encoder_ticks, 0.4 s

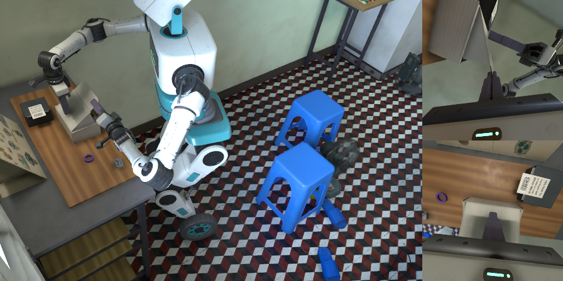R joints 77 14 -76 74 -103 100 37, 511 -59 828, -5 -2 -100, 36 -93 0, 0. L joints 52 52 -98 118 -111 -21 105, 392 -35 875, 36 -93 0, 51 20 83, 1. Torso joints 292. Base. Camera 308 1195 1923, -23 -65 -73, -96 26 8
2929,2202,1183,2887,875,3182,2469,0,2645,2635,935,3393,789,1813,3245,1,292,0,0,2048

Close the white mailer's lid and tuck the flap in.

2924,2209,1182,2899,873,3177,2474,0,2606,2630,963,3385,772,1820,3113,0,292,0,0,2048
